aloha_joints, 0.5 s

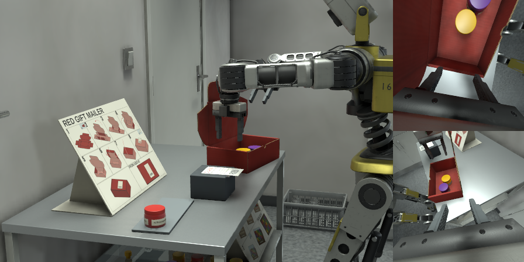R joints 85 60 -89 75 136 -73 -80, 509 -263 1018, 6 74 -67, 100 -7 0, 50. L joints 88 29 -95 93 87 -84 -29, 462 98 942, 0 0 -100, -100 7 0, 73. Torso joints 439. Base. Camera -383 1809 1355, 49 -85 -20, -87 -49 -2
[1.529, 0.502, -1.651, 1.628, 1.524, -1.474, -0.508, 0.66, 1.479, 1.052, -1.549, 1.308, 2.368, -1.278, -1.398, 0.46, 0.439, 0.000, 0.000, 0.000]

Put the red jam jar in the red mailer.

[1.542, 0.858, -1.675, 1.785, 1.502, -1.480, -0.705, 0.66, 1.480, 1.052, -1.549, 1.309, 2.367, -1.279, -1.397, 0.46, 0.439, 0.000, 0.000, 0.000]
